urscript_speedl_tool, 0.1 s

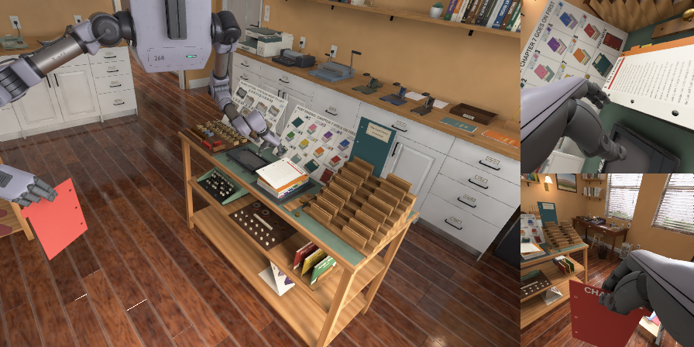R -529 560 648, 33 85 41, 90 -15 -40, 0, tips 15 40 124, 21 52 126, 5 51 125, -12 43 55, -28 40 51. L 108 762 1292, -11 97 23, -99 -8 -15, 78, tips 15 0 125, 25 -93 125, 5 -93 125, -11 -40 66, -27 -38 59. Base. Camera 867, 5 56 82, 100 -8 0

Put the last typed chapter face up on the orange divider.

speedl(in_tool([0.000, 0.000, 0.000, 0.00, 0.00, 0.00]), a=5) # right
rq_move(255) # right
set_thumb([0.000, 0.000, 0.000]) # right
set_index([0.000, 0.000, 0.000]) # right
set_middle([0.000, 0.000, 0.000]) # right
set_ring([0.000, 0.000, 0.000]) # right
set_little([0.000, 0.000, 0.000]) # right
speedl(in_tool([0.005, 0.022, 0.022, 0.04, 0.83, -1.64]), a=5) # left
rq_move(48) # left
set_thumb([0.000, 0.000, 0.000]) # left
set_index([0.000, 0.000, 0.000]) # left
set_middle([0.000, 0.000, 0.000]) # left
set_ring([0.000, 0.000, 0.000]) # left
set_little([0.000, 0.000, 0.000]) # left
set_base([0.000, 0.000, 0.00])
